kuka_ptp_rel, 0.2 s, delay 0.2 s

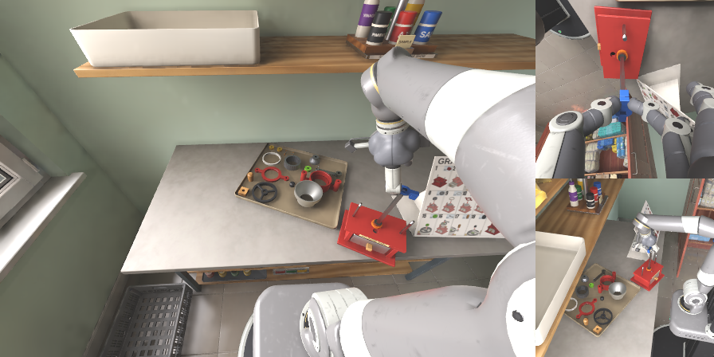R joints -5 -14 -17 115 -60 101 -11, 347 -201 1114, -15 -40 -91, 89 -45 5, 8, tips 0 -17 175, 30 95 176, 0 14 177, -30 94 177. Torso joints 635. Base. Camera 19 153 1504, 68 -3 -73, -4 -100 0

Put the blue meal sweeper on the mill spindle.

PTP_REL {A1 -0.01, A2 0.03, A3 -0.06, A4 0.62, A5 0.31, A6 -0.81, A7 0.64}
GRIP(0.0)
